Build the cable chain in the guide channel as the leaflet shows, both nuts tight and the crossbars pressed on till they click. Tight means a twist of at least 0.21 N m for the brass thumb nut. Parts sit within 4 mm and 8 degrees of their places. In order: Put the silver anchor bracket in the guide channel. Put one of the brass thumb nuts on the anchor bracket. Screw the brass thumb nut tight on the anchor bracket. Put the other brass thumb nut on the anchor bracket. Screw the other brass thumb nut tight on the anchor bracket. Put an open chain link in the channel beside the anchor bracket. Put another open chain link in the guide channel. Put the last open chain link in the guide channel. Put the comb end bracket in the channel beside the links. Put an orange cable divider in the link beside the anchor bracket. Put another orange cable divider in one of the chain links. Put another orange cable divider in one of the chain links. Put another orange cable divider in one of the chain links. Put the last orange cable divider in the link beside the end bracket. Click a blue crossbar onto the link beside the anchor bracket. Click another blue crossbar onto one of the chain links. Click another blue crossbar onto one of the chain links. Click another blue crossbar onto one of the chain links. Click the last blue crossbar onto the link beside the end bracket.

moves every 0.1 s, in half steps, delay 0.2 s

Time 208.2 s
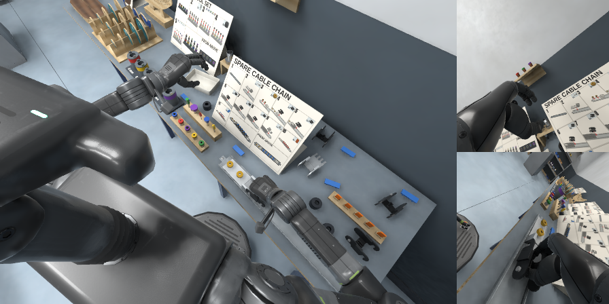C563 R523700306514598514432500573009t516530624i515564626m506545563r490543556l478542551e577642220 L471625385550571550450571449041t515481624i524425625m506426625r490460566l478461559e363640342

R502510499
R500498500t500520493i503482494
Rt500521493i503480494
Rt501521493i503480493
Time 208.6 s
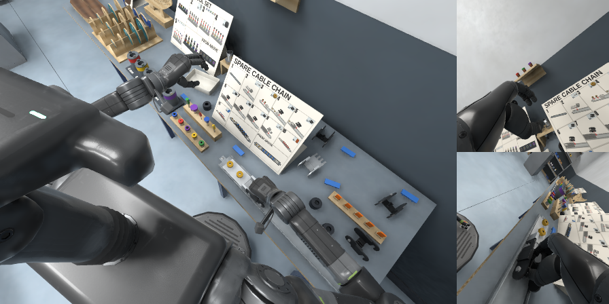C563 R523701306514598514432499573009t516530624i515563626m506545563r490543556l478542551e577642220 L471625385550571550450571450041t515481624i524425625m506426625r490460566l478461559e363640342

hold
hold
hold
R502492499t501517494i503483494
R502484499t500515496i502486496
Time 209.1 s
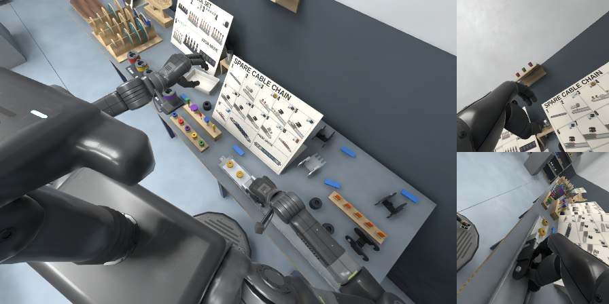C563 R522701306514598514432500573009t516530624i515563626m506545563r490543556l478542551e577642220 L471625385550571550450571449041t515481624i524425625m506426625r490460566l478461559e363640342

R502474499
R500470500
R500468500
R500472500
